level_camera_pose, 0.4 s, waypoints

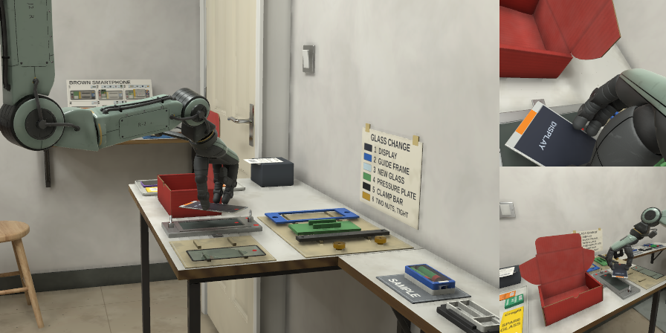R -83 365 1558, 1 100 0, 50 0 87, 48, tips 19 22 149, 31 88 150, 8 91 150, -13 51 68. Camera 1288, 0 18 98, 100 -1 0
R479591640501600500550500587048t500500500i500500500m500500500r500500500

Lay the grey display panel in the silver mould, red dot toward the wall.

R479592645500600500510500600033t502510498i499495499m500494498r500499501
